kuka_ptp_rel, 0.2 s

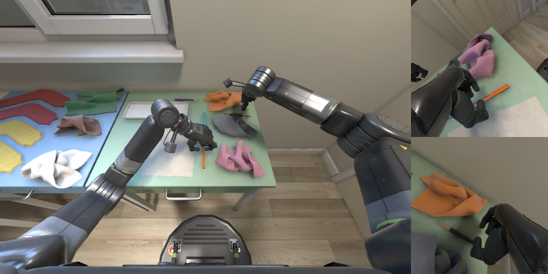R joints 81 33 -78 84 -136 72 -118, 640 -174 822, 0 0 -100, 99 -15 0, 11, tips 17 28 106, 18 65 108, 6 44 74, -10 40 66, -22 39 59. L joints 42 16 -36 107 61 -93 -32, 415 12 795, 0 1 -100, -5 100 1, 10, tips 17 -29 105, 18 -64 107, 6 -43 73, -10 -40 65, -21 -39 59. Torso joints 216. Base. Head 0 48. Camera 130 -1 1291, 58 0 -82, 0 -100 0

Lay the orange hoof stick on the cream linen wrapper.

R: PTP_REL {A1 -0.28, A2 -0.18, A3 -0.17, A4 -0.57, A5 -0.21, A6 -0.57, A7 -0.05}
R: GRIP(9.8)
L: PTP_REL {A1 -0.35, A2 -0.17, A3 -0.28, A4 -0.73, A5 0.05, A6 0.69, A7 -1.07}
L: GRIP(10.5)
L: SET_thumb({thumb_x -0.1, thumb_y -0.1, thumb_z 0.2})
L: SET_index({index_x 0.8, index_y -0.3, index_z 0.3})
